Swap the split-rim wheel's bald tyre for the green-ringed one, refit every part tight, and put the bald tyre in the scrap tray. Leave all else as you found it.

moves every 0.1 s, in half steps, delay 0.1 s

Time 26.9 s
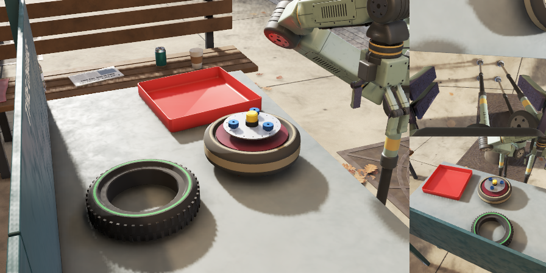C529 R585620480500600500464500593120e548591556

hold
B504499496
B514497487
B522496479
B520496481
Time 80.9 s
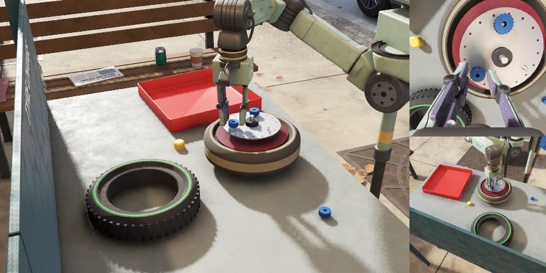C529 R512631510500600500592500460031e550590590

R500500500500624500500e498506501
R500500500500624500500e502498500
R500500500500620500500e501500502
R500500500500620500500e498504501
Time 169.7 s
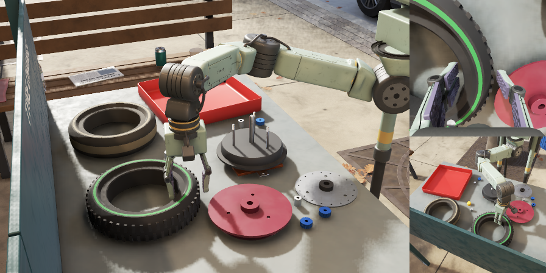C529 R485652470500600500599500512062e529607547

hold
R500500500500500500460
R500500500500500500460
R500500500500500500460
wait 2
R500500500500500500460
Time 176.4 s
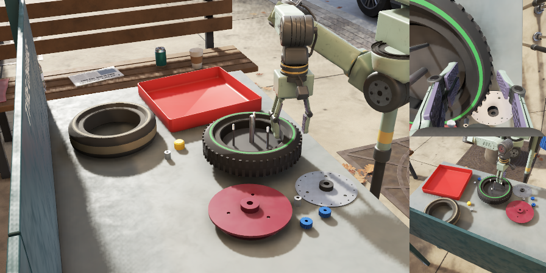C529 R547642517500600500599500512062e557601605

R493426484500514500500
R485442468500528498500
R471470442500550498500e486444445
R458490416500570500486e452472423
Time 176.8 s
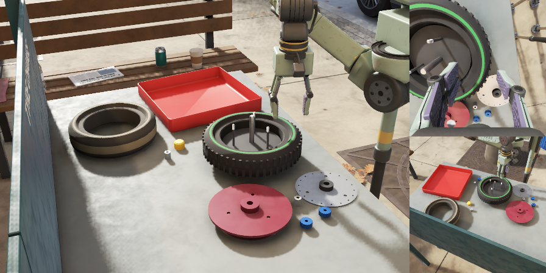C529 R545628512500600500600500498062e558591600

R450498400500582502500e432496406
R447502395500588500500e432506398
R446502391500592500500e439508391
R448506391500592502500e452506392
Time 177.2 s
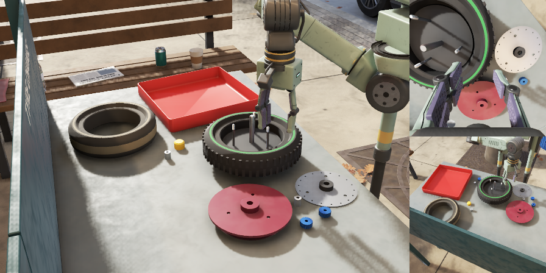C529 R534627492501600501581499441048e546588581

R448522391499592504500e457516395
R447542393500590502500e468514402
R452566400498584501500e474522412
R457578412500574502500e471542423
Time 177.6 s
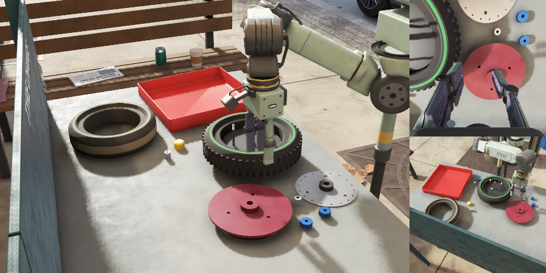C529 R524633469501600501528500404048e537590558

R470568437500554502500e476542445
R481546460498534501500
R490522483497516503500
R497508495
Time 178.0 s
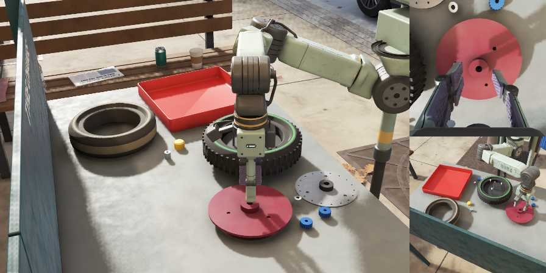C529 R518645457501600500493500400048e533596545

hold
hold
R500510500
R500522500
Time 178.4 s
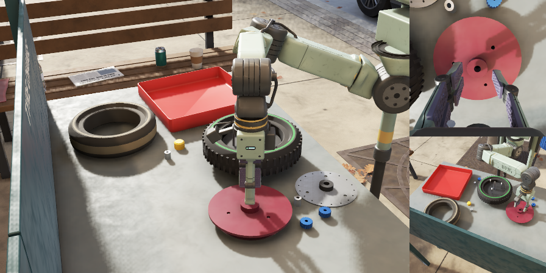C529 R518645457500600500492500400048e533597545

R500532500
R500534500
R500526500
R500518500
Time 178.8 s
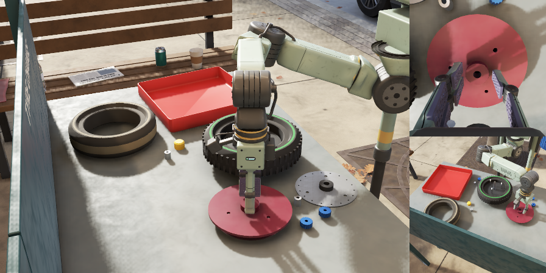C529 R518652457500600500493500400048e532599546

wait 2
R500500500
hold
R500500500500500500460
R500500500500500500460
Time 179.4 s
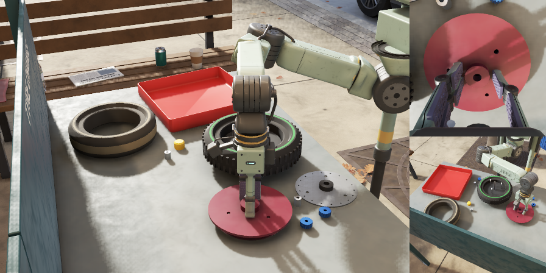C529 R518654457500600500493500400048e531600546

R500500500500500500460
R500500500500500500460
R500500500500500500490
R500500500500500500490
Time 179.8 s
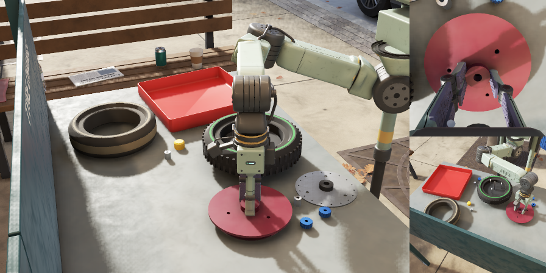C529 R518654457500600500493500400037e531600546

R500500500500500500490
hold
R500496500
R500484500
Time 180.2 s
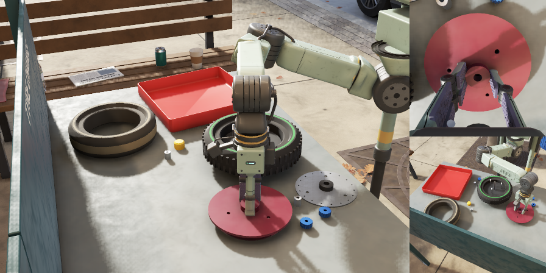C529 R518654457500600500493500400036e531600546

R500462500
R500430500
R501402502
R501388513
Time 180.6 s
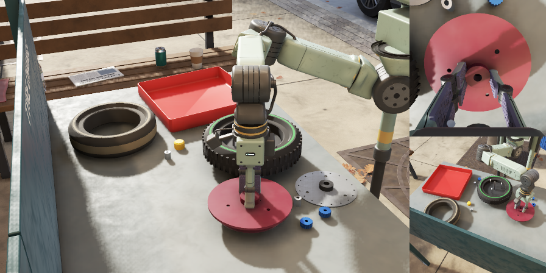C529 R518646457500600500492500400036e532597545

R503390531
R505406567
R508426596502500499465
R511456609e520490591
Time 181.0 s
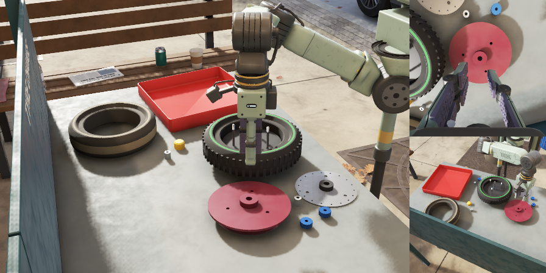C529 R518624464499600499493499400028e537587549

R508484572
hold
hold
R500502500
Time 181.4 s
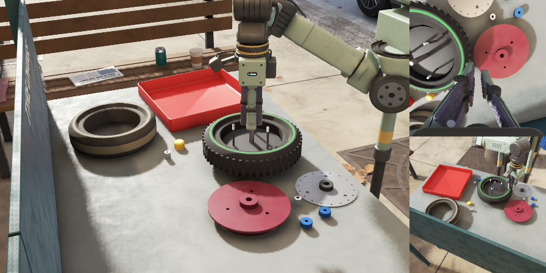C529 R520618479500600500493500400006e540585562

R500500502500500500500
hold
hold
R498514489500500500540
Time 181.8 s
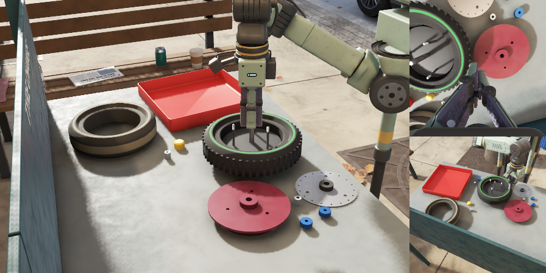C529 R520618479500600500493500400000e540586562

R497534479500500500540
R496564458500500500540
R493584441500500500540
R493594433500498500538
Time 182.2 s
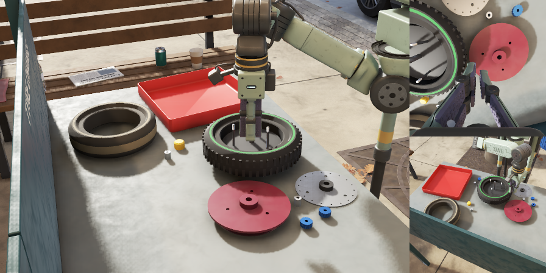C529 R519625474500600500493500400010e538588559

R494588439
R496566456
R498542473
R499518487
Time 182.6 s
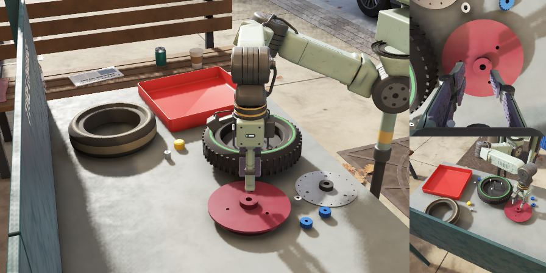C529 R518643462500600501493501400045e533595549

R499506496
hold
hold
R500510500
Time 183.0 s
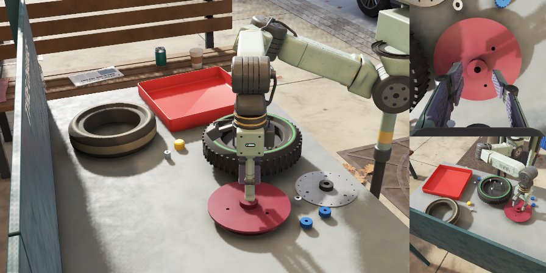C529 R518645460500600500493500400048e533596548

R498520500500502500500
R498530501
R498534501
R498528500
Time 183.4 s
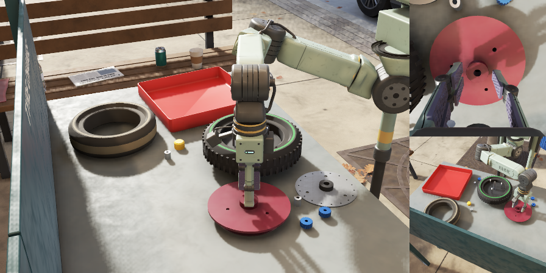C529 R518650460500600500493500400048e532598548

R500518500
R502508500
hold
R500500500
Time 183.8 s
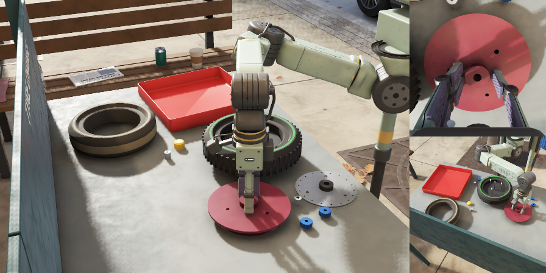C529 R518654460500600500493500400048e532600549

hold
R500500500500500500460
R500500500500500500460
R500500500500500500460
R500500500500500500460
R500500500500500500462
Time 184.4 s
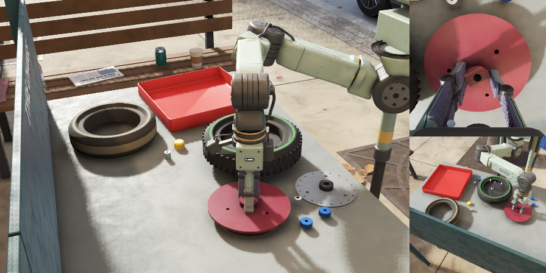C529 R518654460500600500493500400037e532600549

hold
hold
hold
R500498500
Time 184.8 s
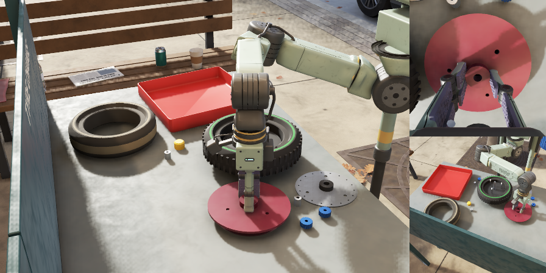C529 R518654460500600500493500400036e532600549

R500484500
R500462500
R500430500
R500402500
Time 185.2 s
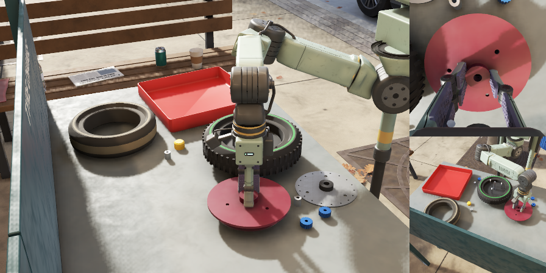C529 R517649460500600500493500400036e532598549

R501390506e518460494
R502390519
R505404550
R509418582
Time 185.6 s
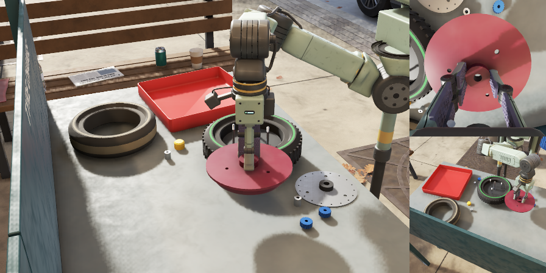C529 R518626463500600500493500400036e536590548

R511450609
R513480620
R513496628500500498500
R515498629e533522615
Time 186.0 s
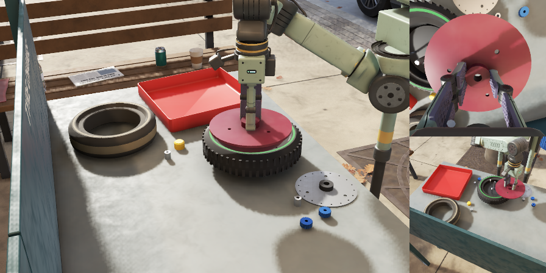C529 R520618486499600500493500400036e541585566

R513500620
R510502605
R509504576
R505506547
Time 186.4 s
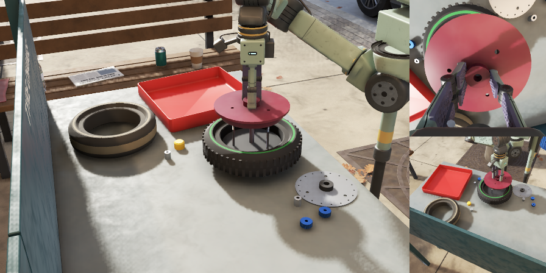C529 R523618510500600499493499400036e549590588

R503504523
hold
hold
hold
R500510500
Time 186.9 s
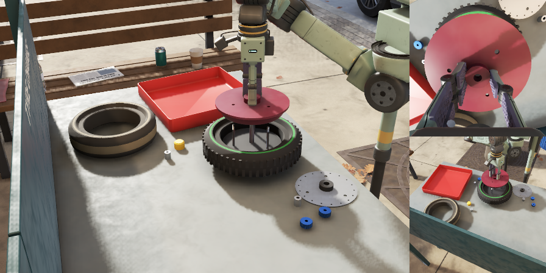C529 R523619514500600500493500400036e551592593

R500524500
R500538500
R500546500
R500546500500500498500
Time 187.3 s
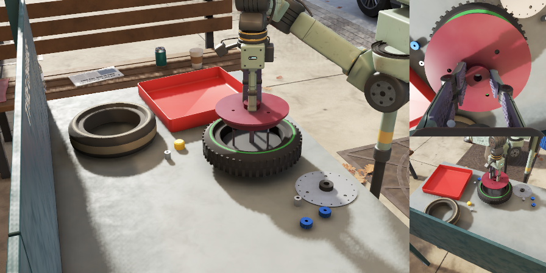C529 R523622514500600500493500400036e551594594

R500538500
R500524500
R502512500
R502504500
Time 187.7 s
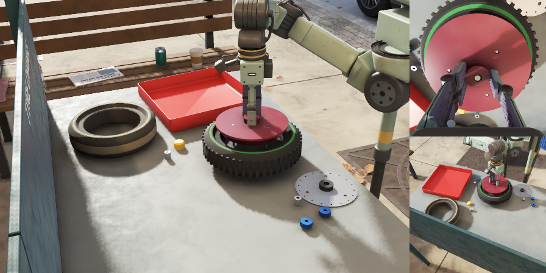C529 R523632514501600500493500400036e550598596

hold
hold
hold
R500506500
R500516500
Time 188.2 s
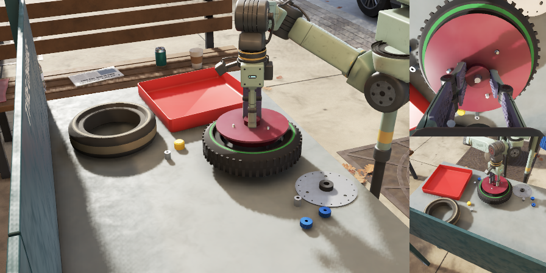C529 R523633514501600500493500400036e550598596

R500524500
R500526500
R500520500
R500510500
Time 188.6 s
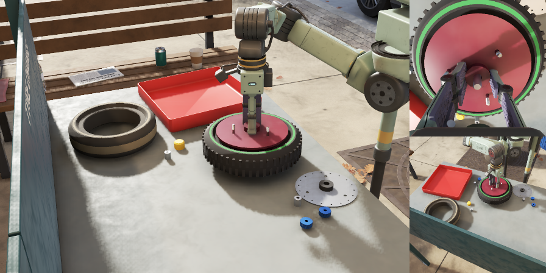C529 R523639514501600500493500400036e550601597

R502502500
hold
hold
R500502500500500500511
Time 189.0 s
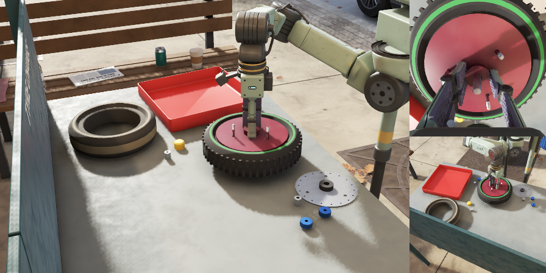C529 R523640514500600500493500400036e550601597

hold
hold
hold
R500490500e497502497
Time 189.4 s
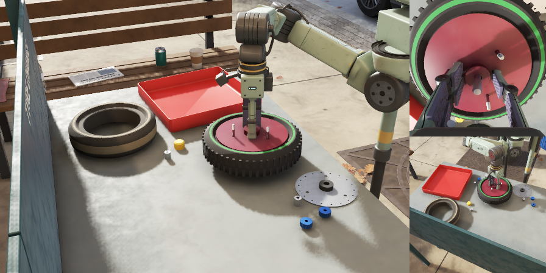C529 R523640514500600500493500400048e550601597

R500474500
R503450497
R505420489500502500500
R516416467500506500500
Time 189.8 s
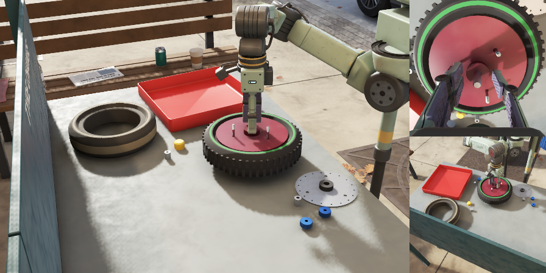C529 R523635514500600500493500400048e550599596

R530434435500510500500
R541470407500512500480
R549506390500514500500
R552546385500514500500e455504413
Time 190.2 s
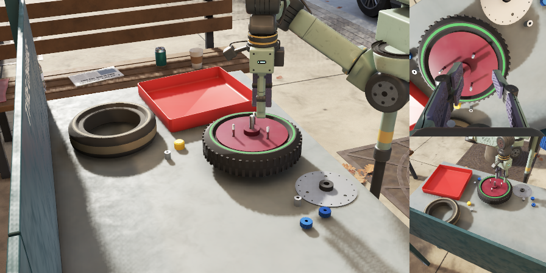C529 R528621504500600500487500401048e548588585

R553580381500516500500e444530407
R549600388498514500500e447540409
R543602405498512500500e450554416
R535588428498510500500e460552433
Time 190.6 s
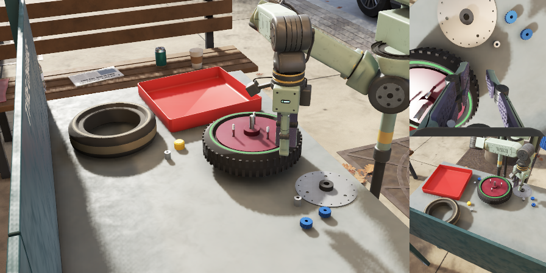C529 R539635477500600501476501403028e539590566

R521564456
R509536480498502501500
R503514495
R500504500
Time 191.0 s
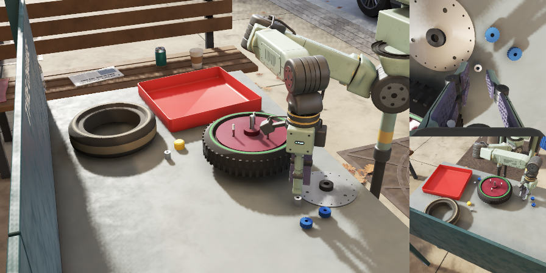C529 R545649466500600501471501404028e533597555

hold
hold
R500510500
R500524502
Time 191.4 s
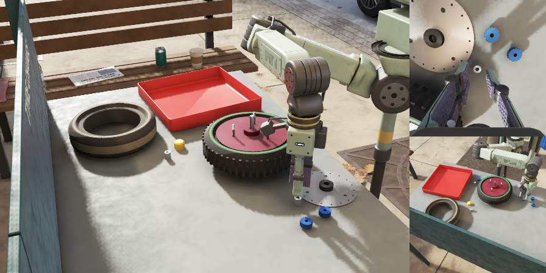C529 R545650466500600500471500404028e533598556

R500536502
R498538500500502500500
R500530500
R500520500
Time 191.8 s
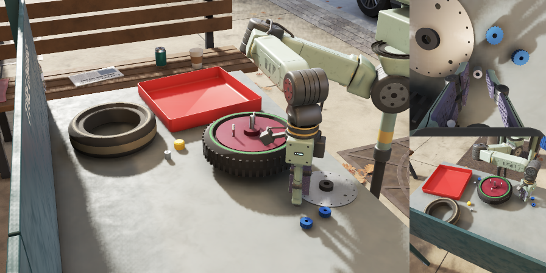C529 R545656466500600500471500404028e532600556

R500510500
hold
hold
hold
R500500500500500500472
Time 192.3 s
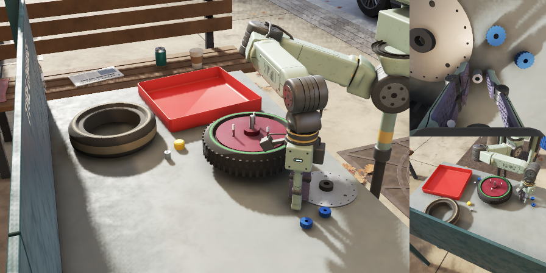C529 R545659466500600500470500405028e532601556

hold
hold
hold
hold
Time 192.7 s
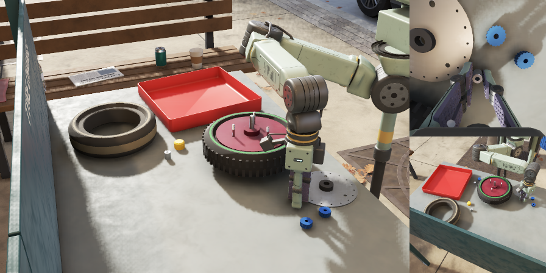C529 R545659466500600500470500405014e532601556

hold
hold
hold
R500490500
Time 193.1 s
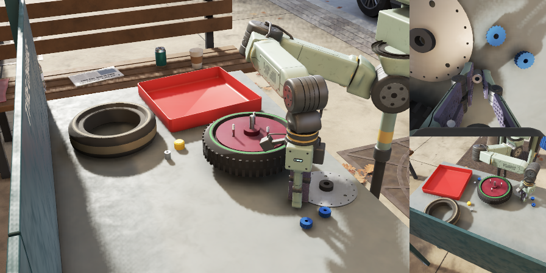C529 R545659466500600500470500405013e532601556

R500476500
R498452508
R493426519500502500500
R486404544500508500500e519470540
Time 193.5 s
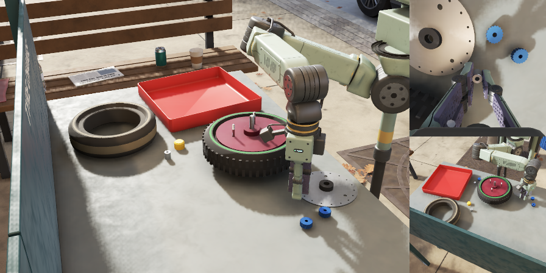C529 R545654467500600500470500404013e533599556

R476396575500512498500e528470564
R469410597500514498500e536476584
R464434611502518500500e538488593
R464462611502518500500
